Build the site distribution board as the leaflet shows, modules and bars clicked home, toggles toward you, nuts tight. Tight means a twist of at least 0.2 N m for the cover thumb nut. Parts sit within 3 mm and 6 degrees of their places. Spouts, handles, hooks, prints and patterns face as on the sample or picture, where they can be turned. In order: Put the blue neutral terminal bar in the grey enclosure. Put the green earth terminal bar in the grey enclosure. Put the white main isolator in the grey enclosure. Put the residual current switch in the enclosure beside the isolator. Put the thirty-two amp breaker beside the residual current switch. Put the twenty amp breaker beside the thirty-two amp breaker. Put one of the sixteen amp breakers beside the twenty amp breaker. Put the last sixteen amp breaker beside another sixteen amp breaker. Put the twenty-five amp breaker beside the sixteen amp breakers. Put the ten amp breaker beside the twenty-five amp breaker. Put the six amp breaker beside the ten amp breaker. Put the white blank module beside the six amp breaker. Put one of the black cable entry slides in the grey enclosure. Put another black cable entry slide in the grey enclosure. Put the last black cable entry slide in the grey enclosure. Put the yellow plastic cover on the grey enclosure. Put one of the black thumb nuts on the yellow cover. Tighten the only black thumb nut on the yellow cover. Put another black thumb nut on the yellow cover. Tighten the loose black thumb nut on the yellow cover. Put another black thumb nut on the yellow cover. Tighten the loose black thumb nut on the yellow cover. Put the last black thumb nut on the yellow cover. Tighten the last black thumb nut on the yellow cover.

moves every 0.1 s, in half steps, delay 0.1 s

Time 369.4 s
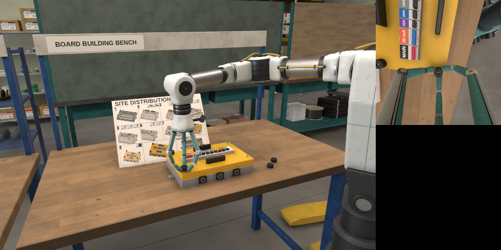C517 R498606458500600500479500402019t500484698i514507699m487510699e575525503

R500496497500610500500
R500496497500572500500
R501496498500540500500
hold
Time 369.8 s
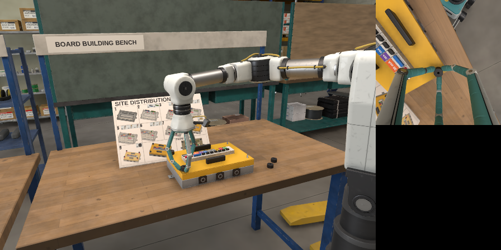C517 R498606458500600500430500429019t500484698i514507699m487510699e575525503

Ri478494492
hold
hold
R500498497500494500500t500510497i483495494m514489494
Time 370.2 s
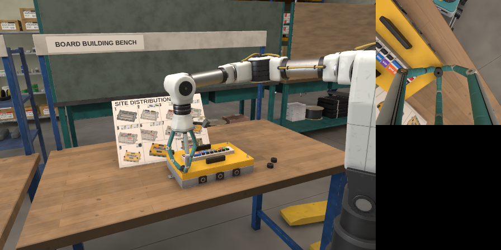C517 R498606458500600500427500432019t500484698i514507699m487510699e575525503

R500498497500486500500t500503499i494498498m505496498
R500498497500468500500t500499500i501500500m499500500
R500498497500446500500t500499500i501500500m499501500
R500498497500414500500t500498500i501501500m499501500
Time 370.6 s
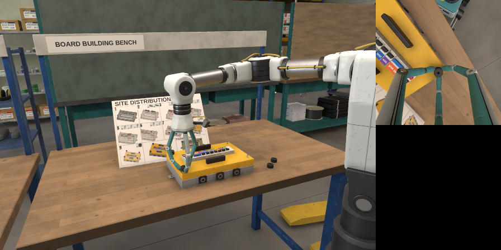C517 R498606458500600499434500425022t500483699i516508699m485510699e575525503

R500498497502384501500t500498500i502501500m499502500
R501498496502364501500t500498500i502501500m498502500
R502498497502354501500t500499500i502501500
R501498498501350498500t500499500i502501500m497500500
